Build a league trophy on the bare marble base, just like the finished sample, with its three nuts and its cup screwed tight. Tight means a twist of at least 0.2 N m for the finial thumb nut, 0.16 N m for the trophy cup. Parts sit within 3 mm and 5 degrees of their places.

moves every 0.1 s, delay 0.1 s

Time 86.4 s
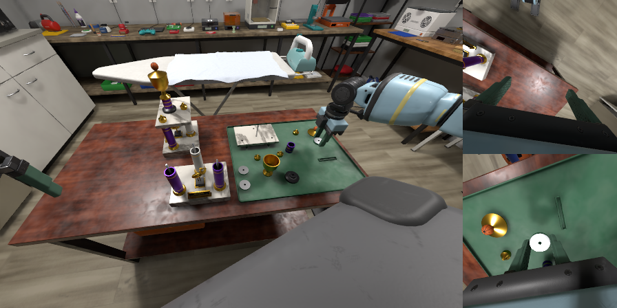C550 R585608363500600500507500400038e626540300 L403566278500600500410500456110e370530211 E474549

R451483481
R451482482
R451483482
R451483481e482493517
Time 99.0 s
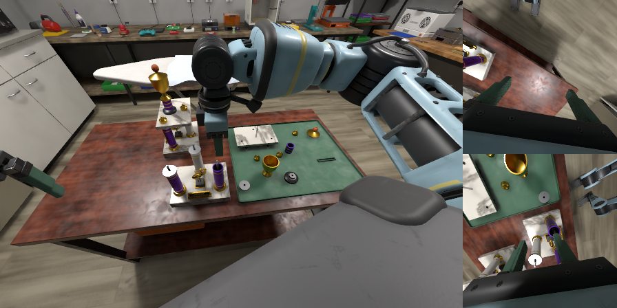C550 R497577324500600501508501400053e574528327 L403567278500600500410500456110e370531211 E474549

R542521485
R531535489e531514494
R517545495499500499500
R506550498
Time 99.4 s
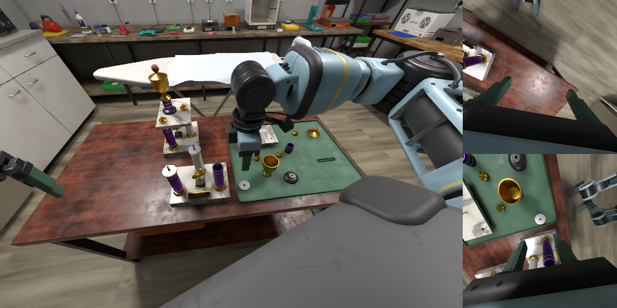C550 R510591320500600500507500400053e587534325 L403567278500600500410500456110e370531211 E474549

R502552499
R501548500
R501538500e498516500
R500525500e498508500
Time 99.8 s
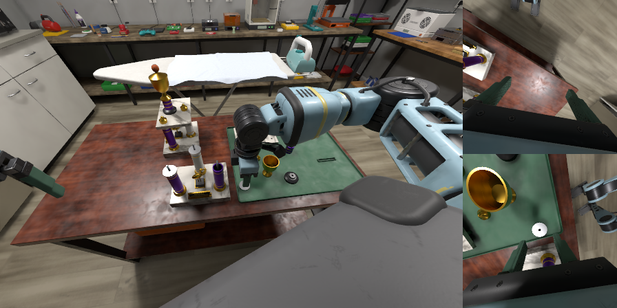C550 R511611319501600500508500400053e586544325 L403567278500600500410500456110e370531211 E474549

hold
R500502500
hold
R500500500
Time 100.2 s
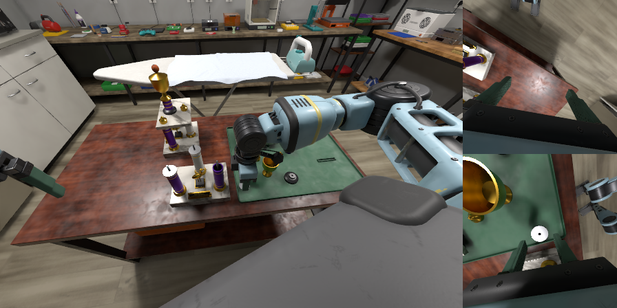C550 R511614319501600500507500400053e586545325 L403567278500600500410500456110e370531211 E474549

R500504500
R502512500
R503518500
R503519500
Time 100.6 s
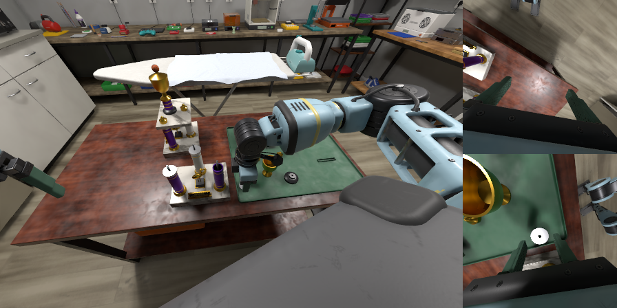C550 R512618319501600500507500400053e586547325 L403567278500600500410500456110e370531211 E474549

R501514500500499501500
hold
R500501500
hold
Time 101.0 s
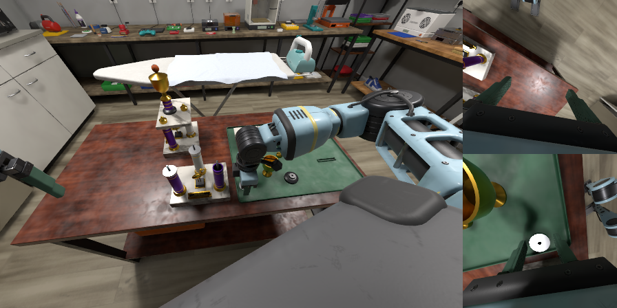C550 R512622319500600500508500400053e587549325 L403567278500600500410500456110e370531211 E474549

hold
R500500500500501500482
hold
R500500500500500500500
hold
R500493500
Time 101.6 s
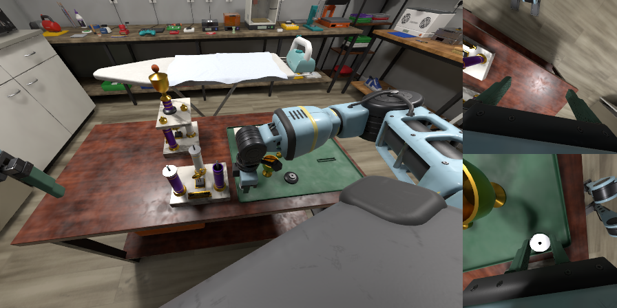C550 R512622319500600500508500400038e587549325 L403567278500600500410500456110e370531211 E474549

R500480500500500500496
R499465500
R498455499e501476502
R494449499
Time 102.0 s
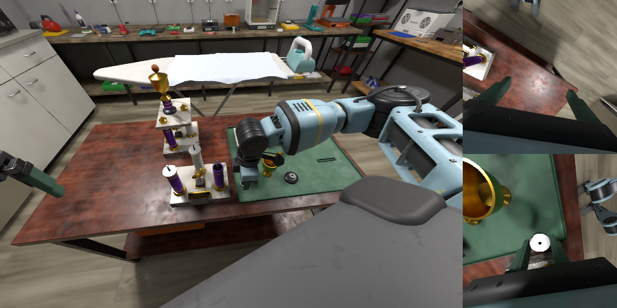C550 R512611319499600500508500400037e588543325 L403567278500600500410500456110e370531211 E474549

R488449498
R481451498
R475454498
R471456497e470476504 Le500500501
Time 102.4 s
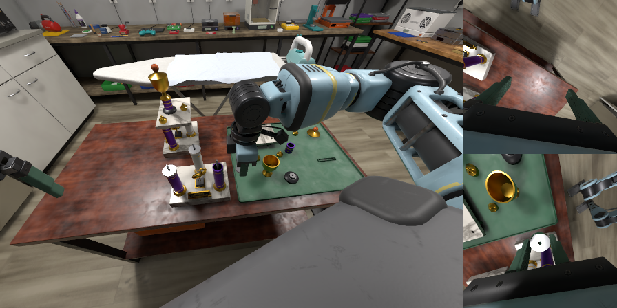C550 R506589318500600500508500400037e580533327 L403567278500600500410500456110e370530211 E474549

R469458496500501500500e467475503
R471462497e469478501 Le499499499
R476470498
R484480498
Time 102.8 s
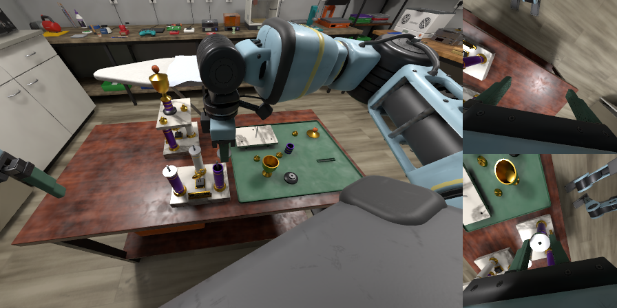C549 R493572317500600500507500400037e567524327 L403567278500600500410500456110e370531211 E474549

R493490499
hold
hold
hold
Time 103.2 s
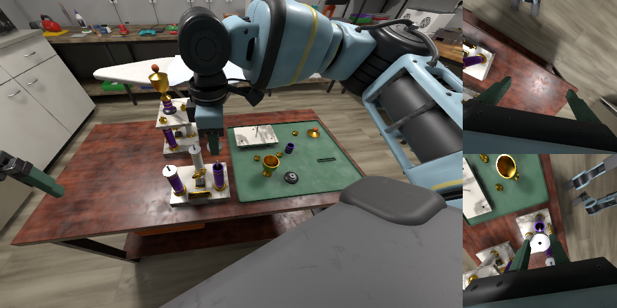C550 R490568317500600500507500400037e566522327 L403567278500600500410500456110e370531211 E474549

R501514500
R502526500499500499500
R501528501
R500524501
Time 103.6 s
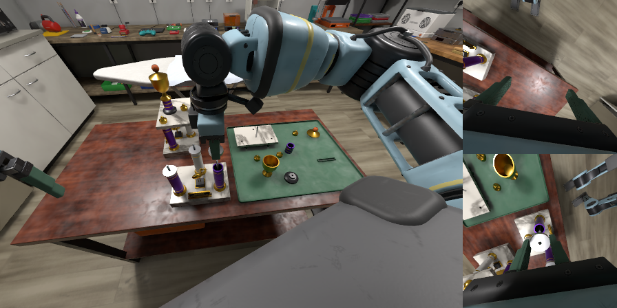C550 R491575317501600499507499400037e566527328 L403567278500600500410500456110e370531211 E474549

R500524500
R501525500e502510501
R500523500e502509501
R500519500e502509501
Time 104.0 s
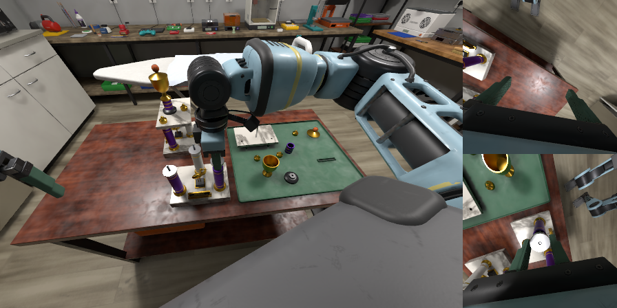C550 R491585317501600499507499400037e566532328 L403567278500600500410500456110e370531211 E474549

R500511500e500504500
Re501500500
hold
R501501500500500500500
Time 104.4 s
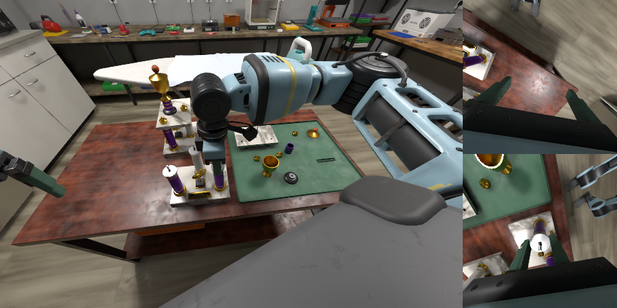C549 R490589317501600499507499400037e566533329 L403567278500600500410500456110e370531211 E474549

R501501500500500500516
hold
R500500500
hold
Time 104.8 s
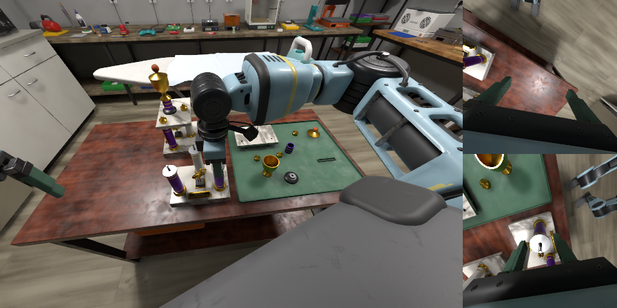C550 R491589317501600500507500400053e566533328 L403567278500600500410500456110e370531211 E474549

R499498500
R500488501
R501476502500500500473
R507468511
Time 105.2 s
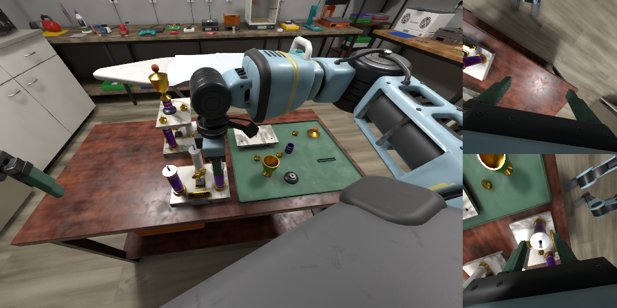C550 R491584317501600500507500400052e566531328 L403567278500600500410500456110e370531211 E474549

R513467521500499500500
R519482531
R523500539500499500500
R525511542500499500500e522506498
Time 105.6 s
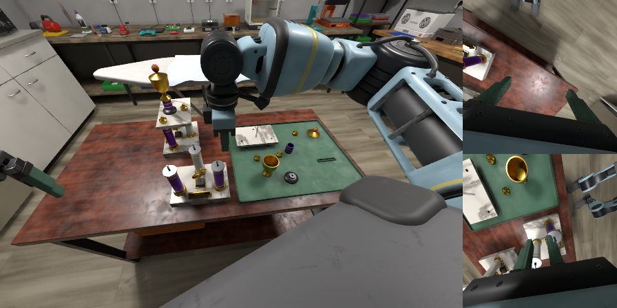C550 R498576330500600499508499400026e574529327 L403567278500600500410500456110e370531211 E474549

R526514542500499500500e520506497
R525513541500499500500e518506497
R525513541501499500500
R525515542501499500500
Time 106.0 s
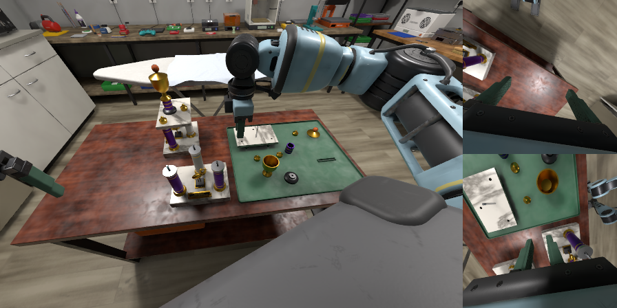C550 R509582348500600499510499401026e582531326 L403567278500600500410500456110e370531211 E474549

R525514542501499500500
R525514541501499500500
R525514541500499500500
R525514541500499500500
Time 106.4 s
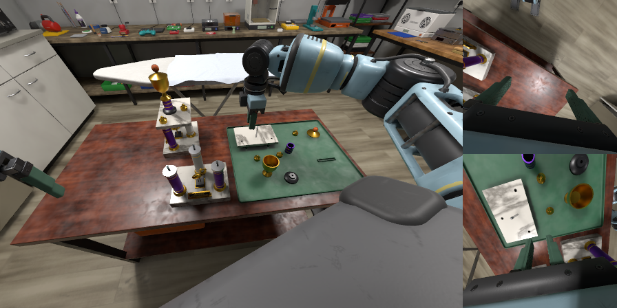C550 R520589367500600499512499401026e585535326 L403567278500600500410500456110e370531211 E474549

R523514538501499500500e497505501
R515518526e496504501
R507520513
R502514504
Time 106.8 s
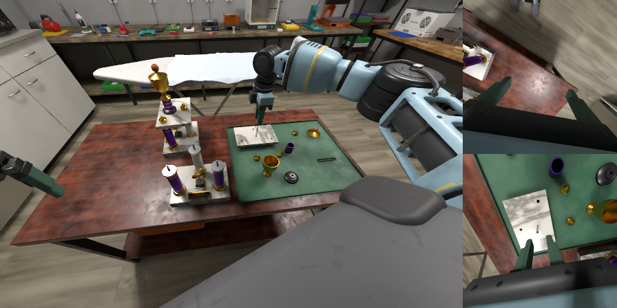C550 R527596379500600499513500401026e583538326 L403567278500600500410500456110e370531211 E474549

hold
hold
hold
R500510501500499500500
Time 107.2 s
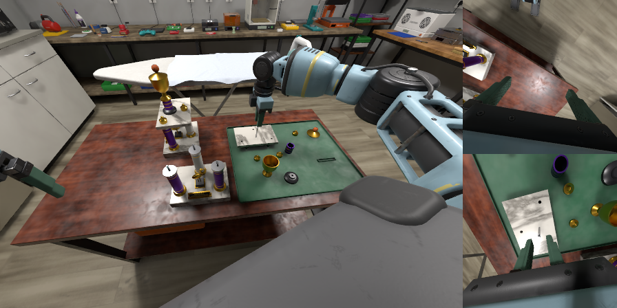C550 R527598379500600500513500401026e583539326 L403567278500600500410500456110e370531211 E474549

R500521501
R500532501500499500500
R500536500
R500532500
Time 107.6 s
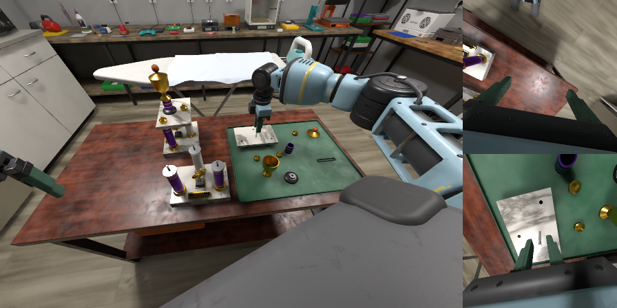C550 R527610379500600500514500401026e582545326 L403567278500600500410500456110e370531211 E474549

R500522500
R500511500
R500503500
hold
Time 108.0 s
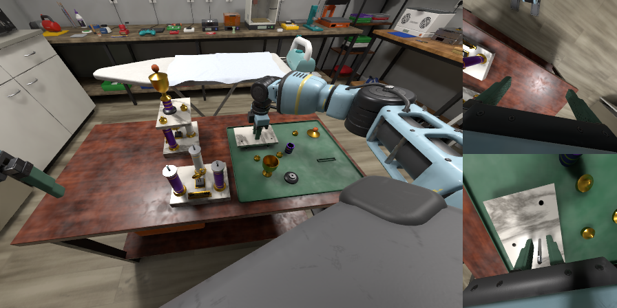C550 R527616379500600500514500401026e581548326 L403567278500600500410500456110e370531211 E474549

hold
R500500500500500500474
hold
hold
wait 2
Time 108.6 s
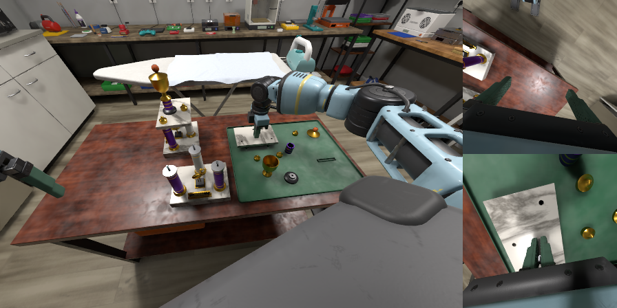C550 R527616379500600500514500401006e581548326 L403567278500600500410500456110e370531211 E474549

hold
R500493500
R500480500e504488500
R499463501e505480500
R499448500e505477500
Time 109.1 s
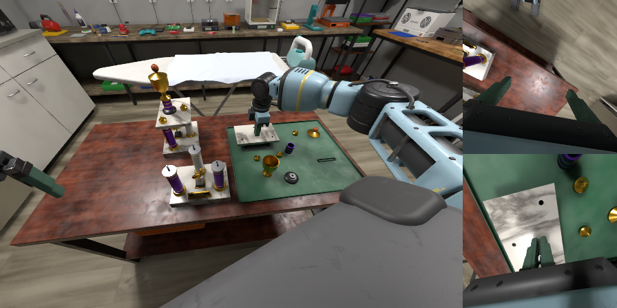C550 R527608379500600499514499401006e582543326 L403567278500600500410500456110e370531211 E474549

R497444497e503477500
R491446493e501478499
R482453486e496479500
R473462477
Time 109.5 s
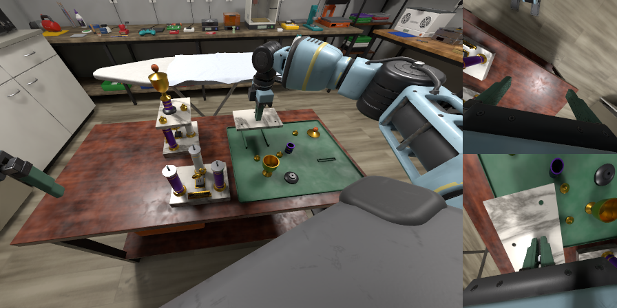C550 R524587376500600500514500401006e582534326 L403567278500600500410500456110e370531211 E474549

R466472471
R462481468
R460485467
R460487466e480491502
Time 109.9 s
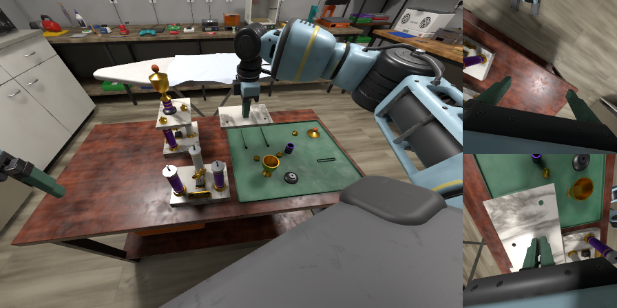C550 R508578362500600500514500401006e576531327 L403568278500600500410500456110e370531211 E474549

R461487466e476489502
R461487466e474490502
R460486466
R461487466
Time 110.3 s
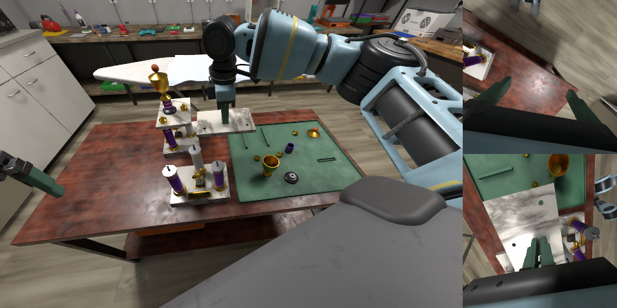C550 R491573347500600500514500401006e564527328 L403567278500600500410500456110e370531211 E474549

R461486466
R461487466e465491496
R466494471e470492495
R477506480
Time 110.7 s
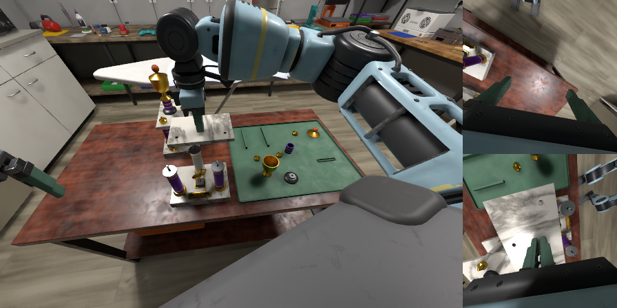C549 R474570333500600500514500401006e550524326 L403568278500600500410500456110e370531211 E474549

R489511489
R496504497
hold
R500498500
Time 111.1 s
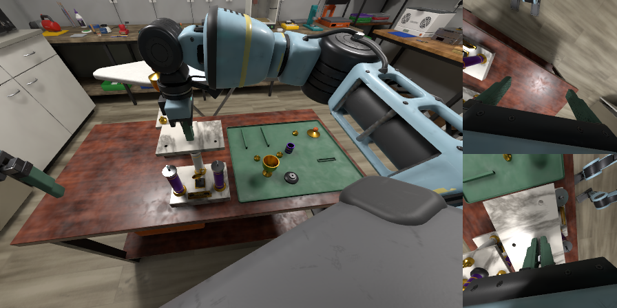C550 R471572330500600500514499401006e547525326 L403567278500600500410500456110e370531211 E474549

hold
R501499494
R502500484500501500500
R503501476
R503501474
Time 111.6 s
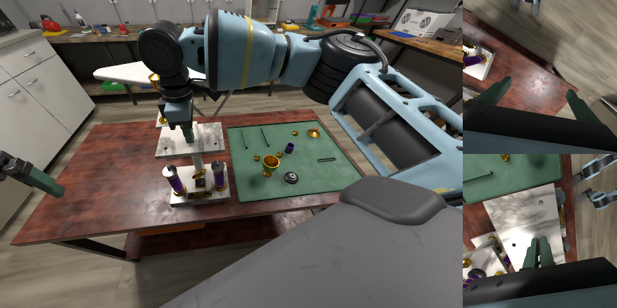C550 R472573325500600499513499401006e548526326 L403567278500600500410500456110e370531211 E474549

R502500480500500499500
R501499491
R500498498
hold
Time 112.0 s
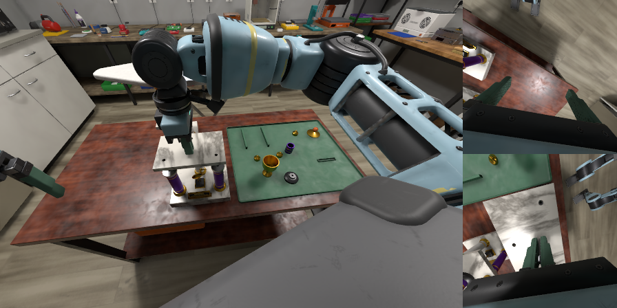C550 R473574319501600499513499401006e548526326 L403567278500600500410500456110e370531211 E474549

hold
R500503500
R500508500
R500512500e503505501
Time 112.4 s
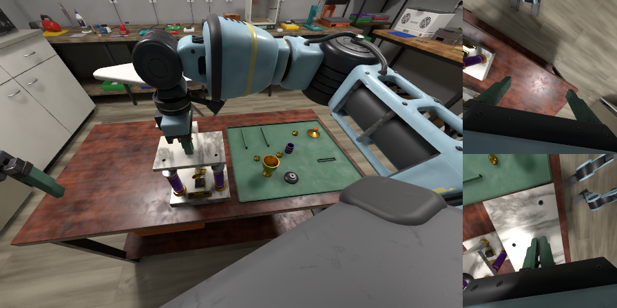C550 R472576319501600499513499401006e548527326 L403567278500600500410500456110e370531211 E474549

R500513500e502506501
R500513500e502506501
R500510500e502505501
R500504500e500501500
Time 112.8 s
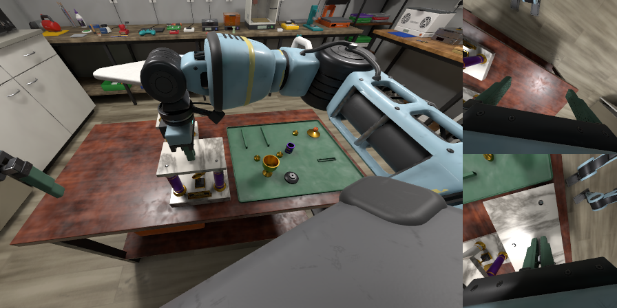C550 R473582319501600499513499401006e548530327 L403567278500600500410500456110e370531211 E474549

R500499500500500500500e502500500
Re501499500
hold
hold
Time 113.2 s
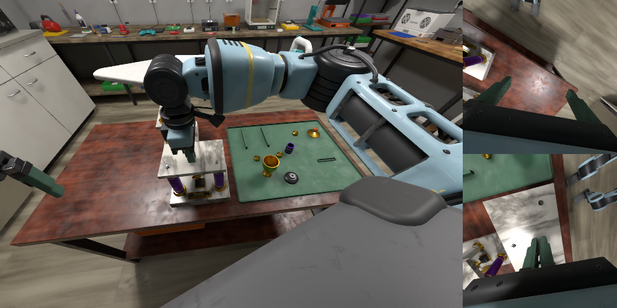C550 R472582319501600499513499401006e548529327 L403567278500600500410500456110e370530211 E474549

R500500500500500500520
hold
hold
hold
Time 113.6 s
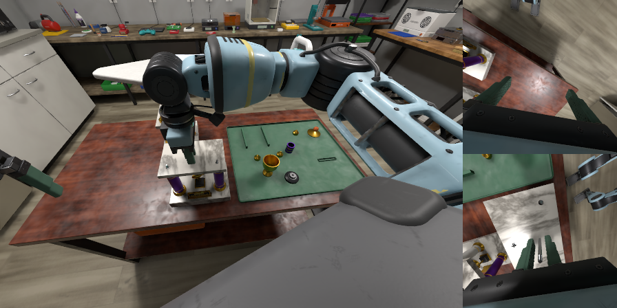C550 R472582319501600499513499401026e548529327 L403566278500600500410500456110e370530211 E474549

R501499500
R501487500
R504475503500500500515
R518478512500497500500e519488501
